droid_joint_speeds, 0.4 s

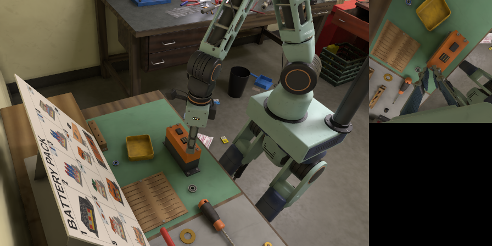R joints 58 24 60 130 -32 42 -118, 382 -33 126, 0 0 -100, -61 -79 0, 13. Torso joints 371. Base. Camera 790 469 795, -44 -60 -67, -85 51 11

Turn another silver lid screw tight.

[0.37, 0.43, 0.55, 0.01, -0.57, 0.29, -1.72, 0.90, 0.000, 0.000, 0.000, 0.000]
